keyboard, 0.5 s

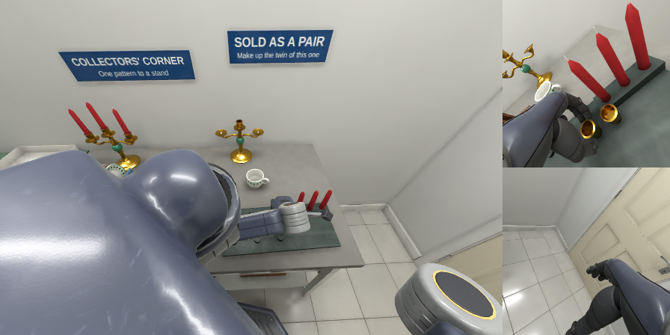R 494 472 -150, 0 100 0, 82 0 57, 96, tips 15 -12 123, 21 106 124, 4 106 125, -13 107 122, -28 104 102. L 124 624 340, 0 100 0, -1 0 -100, 36, tips 15 -21 124, 24 -72 125, 6 -72 125, -10 -40 66, -21 -39 60. Base. Head 55 46. Camera 664, 0 72 69, 100 0 0

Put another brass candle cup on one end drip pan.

L> x14 thumb 0 -4 0 index 0 7 0 middle 0 6 0
